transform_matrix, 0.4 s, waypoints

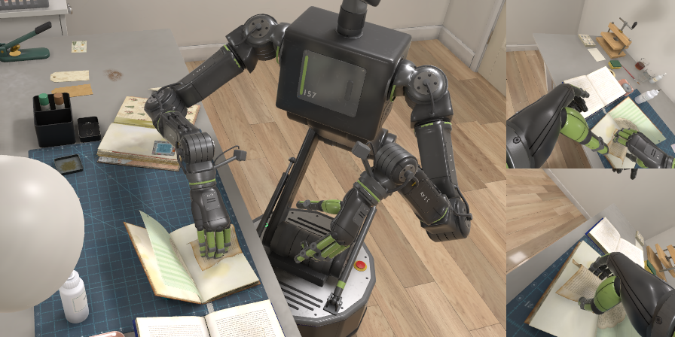R 516 -82 43, 6 -4 -100, 59 81 0, 52, tips 15 13 124, 21 80 126, 4 80 125, -12 81 122, -27 83 109. L 538 123 215, 18 -79 -58, -86 -41 29, 85, tips 15 12 123, 18 -105 124, 4 -70 117, -13 -78 120, -27 -90 108. Camera 1280 329 1024, -69 -30 -65, -46 89 8
right matrix: -0.807 0.588 0.057 0.516 0.587 0.809 -0.044 -0.082 -0.072 -0.002 -0.997 0.043; gripper: 0.052; thumb: 0.015 0.013 0.124; index: 0.021 0.080 0.126; middle: 0.004 0.080 0.125; ring: -0.012 0.081 0.122; little: -0.027 0.083 0.109
left matrix: 0.471 -0.863 0.180 0.538 -0.449 -0.411 -0.793 0.123 0.759 0.293 -0.581 0.215; gripper: 0.085; thumb: 0.015 0.012 0.123; index: 0.018 -0.105 0.124; middle: 0.004 -0.070 0.117; ring: -0.013 -0.078 0.120; little: -0.027 -0.090 0.108

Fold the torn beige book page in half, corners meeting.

right gripper: 0.051; thumb: 0.015 0.013 0.125; ring: -0.012 0.081 0.121
left matrix: 0.470 -0.864 0.181 0.538 -0.450 -0.411 -0.793 0.123 0.759 0.292 -0.581 0.215; gripper: 0.071; index: 0.015 -0.106 0.124; middle: 0.006 -0.043 0.075; ring: -0.010 -0.040 0.067; little: -0.021 -0.039 0.062
